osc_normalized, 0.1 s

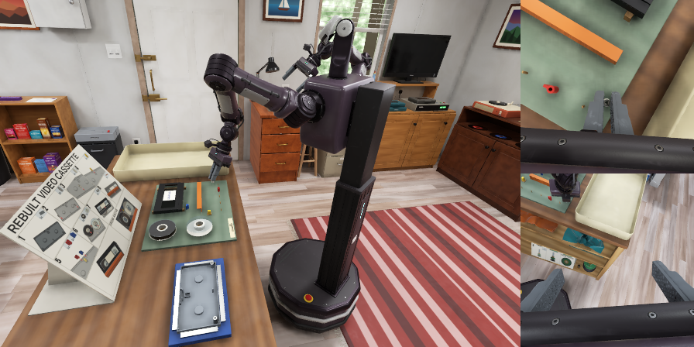R 325 -47 388, 40 59 -70, 92 -28 29, 110. L 378 414 38, 9 42 -90, 98 -19 0, 8. Base. Camera -420 1036 642, 56 -66 -50, -75 -66 4

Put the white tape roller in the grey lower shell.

[-0.002, -0.001, 0.000, 0.000, 0.000, 0.000, -1.00, -0.017, 0.056, 0.057, -0.001, 0.000, 0.026, 1.00, 0.000, 0.000, 0.000]
